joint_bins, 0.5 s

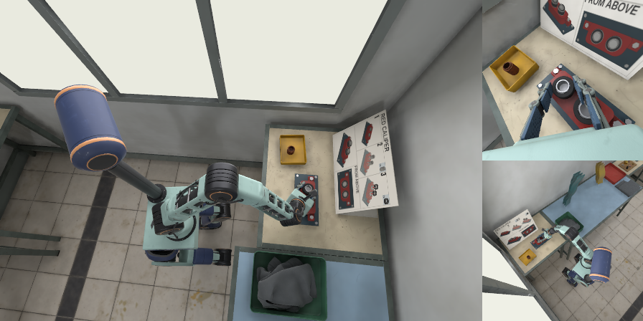R joints -14 37 -19 111 -87 -43 -127, 611 142 78, 44 55 -71, 77 -64 -2, 50. Torso joints 303. Camera 352 -155 1212, -4 37 -93, 100 -3 -5

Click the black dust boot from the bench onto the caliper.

128 129 128 129 130 129 126 120 129
